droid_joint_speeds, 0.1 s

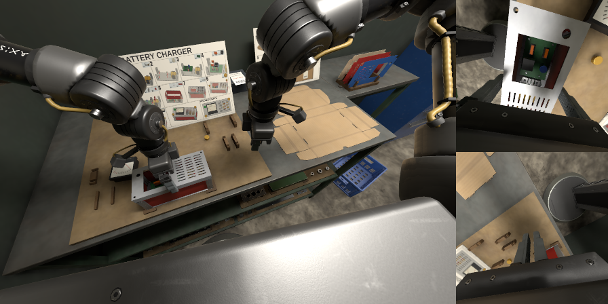R joints 122 22 -108 132 -66 19 -60, 390 -148 168, 0 0 -100, -98 19 0, 9. L joints 112 17 -108 131 -66 12 122, 375 116 109, -6 -1 -100, 99 16 -6, 106. Torso joints 719. Base. Head -11 55. Camera 121 -14 544, 56 -11 -82, -19 -98 0

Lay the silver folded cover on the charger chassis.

[0.00, 0.00, 0.00, 0.01, 0.00, 0.00, 0.01, 0.91, -0.01, -0.03, 0.02, 0.07, 0.00, -0.08, 0.10, 0.13, 0.000, 0.000, 0.000, 0.00, 0.00, 0.00]
